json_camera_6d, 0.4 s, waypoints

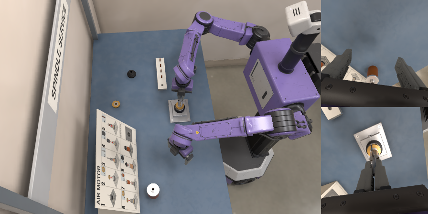R 102 -54 1373, 1 47 88, 99 11 -7, 9. L 82 201 1209, -1 47 88, 67 66 -35, 94. Base. Camera 1354, 0 -47 -88
{"right": {"position": [0.102, -0.054, 1.373], "rotation": [0.128, -0.874, 0.469, 0.992, 0.110, -0.065], "gripper": 0.009}, "left": {"position": [0.082, 0.201, 1.209], "rotation": [0.747, -0.584, 0.319, 0.665, 0.660, -0.350], "gripper": 0.094}, "base": [0.000, 0.000, 0.000]}

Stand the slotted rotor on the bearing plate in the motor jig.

{"right": {"position": [0.102, -0.053, 1.380], "rotation": [0.128, -0.874, 0.469, 0.992, 0.110, -0.065], "gripper": 0.000}, "left": {"position": [0.082, 0.201, 1.209], "rotation": [0.747, -0.584, 0.319, 0.665, 0.660, -0.350], "gripper": 0.094}, "base": [0.000, 0.000, 0.000]}
